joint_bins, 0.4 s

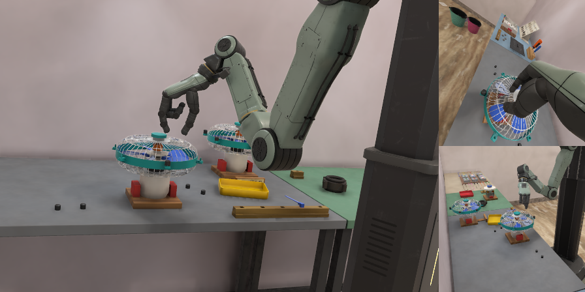R joints 20 16 120 35 -111 -42, 553 -42 243, 2 0 -100, 74 67 1, 16, tips 20 32 148, 21 81 150, 8 52 89, -14 48 80. Torso joints 721. Base. Camera -369 885 466, 62 -76 -20, -75 -65 12

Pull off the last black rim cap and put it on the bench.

113 111 126 131 133 103 37 128 128 128 128 128 128 128 128 128 128 128 128 128 128 128 128
